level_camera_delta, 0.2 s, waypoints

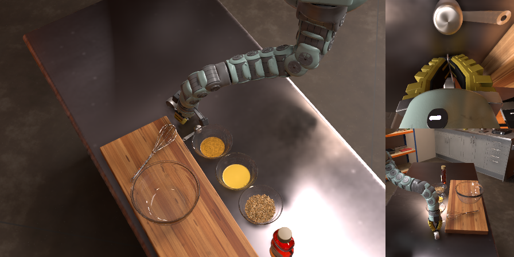R -121 1620 1131, -18 97 18, -66 1 -75, 0. Camera 1635, -5 83 55, 100 6 0

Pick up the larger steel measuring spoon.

R499500500499500499499
